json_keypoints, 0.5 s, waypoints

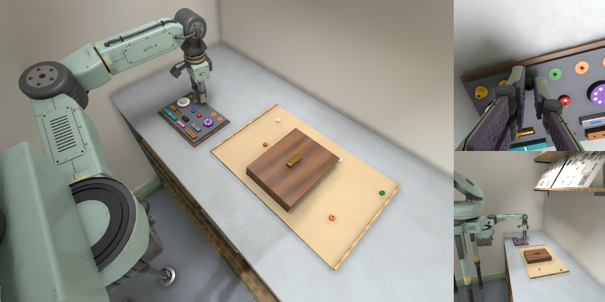R 609 385 56, 0 0 -100, -15 -99 0, 9. Base. Camera 330 -181 587, 32 48 -81, 81 -59 -3
{"arm": {"points": [608.9, 385.4, 176.2, 611.1, 399.9, 56.2, 606.7, 370.8, 56.2]}, "base": [0.0, 0.0, 0.000]}

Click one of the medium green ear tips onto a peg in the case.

{"arm": {"points": [605.0, 384.4, 170.6, 606.7, 394.5, 50.6, 603.6, 374.2, 50.6]}, "base": [0.4, -0.4, 0.000]}
